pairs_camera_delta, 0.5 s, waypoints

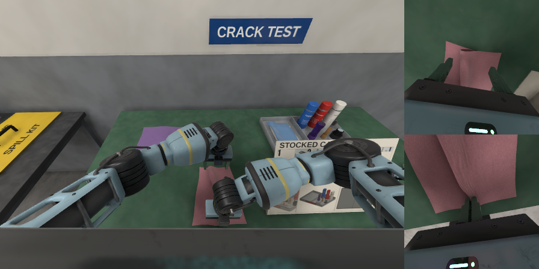R 66 311 565, -1 69 72, 100 0 1, 3. L 61 143 678, -1 69 72, 100 0 2, 84. Base. Head 0 46. Camera 642, 0 -70 -72

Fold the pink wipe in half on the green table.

R: position x=+0 y=+0 z=+0 grip=+3 | L: position x=-5 y=+8 z=+9 grip=-20 | head pan=-0.1 tilt=+0.0
